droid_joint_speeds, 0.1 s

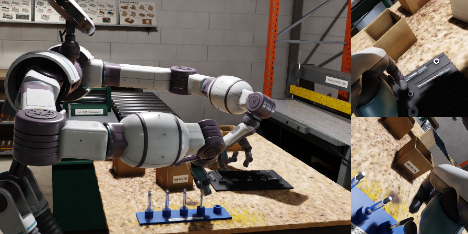R joints 88 78 -73 106 126 -65 -93, 592 -359 84, 25 17 -95, -25 96 10, 6, tips 24 39 134, 26 77 135, 9 54 92. L joints 107 13 -92 67 113 -97 -114, 731 -53 67, 17 2 -99, 97 18 17, 41, tips 22 -16 146, 22 -100 148, 9 -55 93. Torso joints 498. Base. Camera 481 -1726 615, 1 98 -21, 100 0 4

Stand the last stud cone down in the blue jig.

[0.13, 0.02, 0.01, 0.02, 0.03, -0.10, 0.09, 0.95, 0.000, 0.000, 0.000, 0.000, 0.000, 0.000, 0.000, 0.000, 0.000, 0.00, 0.00, 0.00, 0.00, 0.00, 0.00, 0.00, 0.65, 0.000, 0.000, 0.000, 0.000, 0.000, 0.000, 0.000, 0.000, 0.000, 0.000, 0.000, 0.000, 0.00]
